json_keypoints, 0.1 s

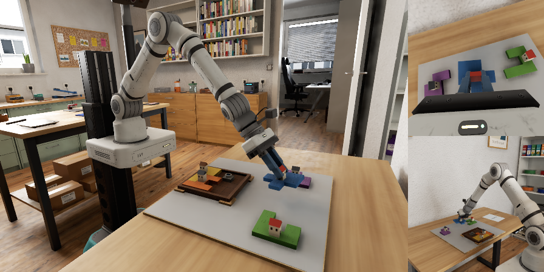R 770 -15 95, 64 0 -77, -7 -100 -6, 21. Base. Camera 964 -606 368, -59 76 -27, 79 61 -4
{"arm": {"points": [693.0, -15.6, 186.6, 771.6, 5.5, 96.0, 768.9, -35.7, 93.5]}, "base": [0.0, 0.0, 0.000]}

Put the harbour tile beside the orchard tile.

{"arm": {"points": [669.6, -12.5, 186.5, 752.3, -13.5, 98.9, 748.0, -32.9, 97.3]}, "base": [0.1, 0.0, 0.000]}
